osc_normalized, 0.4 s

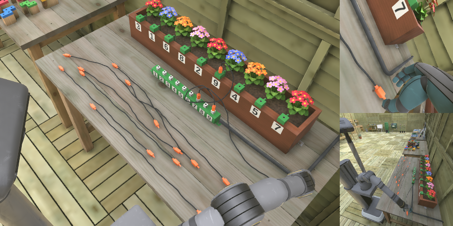R 629 -127 54, 6 -23 -97, 97 25 -1, 39, tips 13 13 104, 18 65 105, 3 65 105. Base. Camera 9 -147 1035, 41 45 -79, 74 -67 0

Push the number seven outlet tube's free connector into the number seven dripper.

[0.004, -0.003, -0.002, 0.000, 0.000, 0.000, 0.03, 0.000, 0.000, 0.000, 0.000, 0.000, 0.000, 0.000, 0.000, 0.000, 0.000, 0.000, 0.000]
